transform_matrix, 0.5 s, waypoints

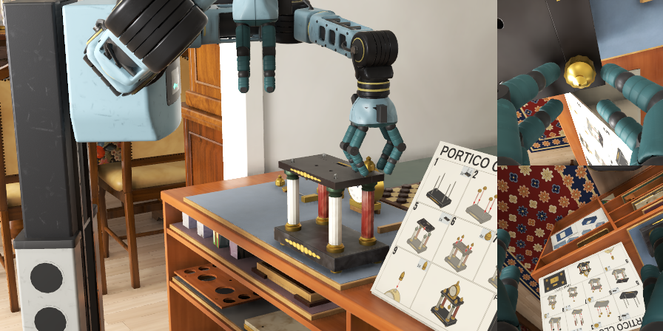R 268 -232 424, 0 0 -100, 0 100 0, 112, tips 19 -66 131, 19 66 131, -19 66 131, -19 -66 131. L 481 54 208, 0 0 -100, 97 26 0, 32, tips 18 24 131, 19 -24 131, -19 -24 131, -19 24 131. Base. Camera 276 -1463 603, -2 97 -25, 100 1 -2
right matrix: -1.000 0.000 -0.002 0.268 0.000 1.000 0.000 -0.232 0.002 0.000 -1.000 0.424; gripper: 0.112; thumb: 0.019 -0.066 0.131; index: 0.019 0.066 0.131; middle: -0.019 0.066 0.131; ring: -0.019 -0.066 0.131
left matrix: -0.260 0.966 -0.001 0.481 0.966 0.260 -0.004 0.054 -0.003 -0.002 -1.000 0.208; gripper: 0.032; thumb: 0.018 0.024 0.131; index: 0.019 -0.024 0.131; middle: -0.019 -0.024 0.131; ring: -0.019 0.024 0.131
base: 0.000 0.000 0.000

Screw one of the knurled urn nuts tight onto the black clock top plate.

left matrix: -0.992 0.125 0.001 0.494 0.125 0.992 0.001 0.069 -0.001 0.001 -1.000 0.208; middle: -0.019 -0.023 0.131
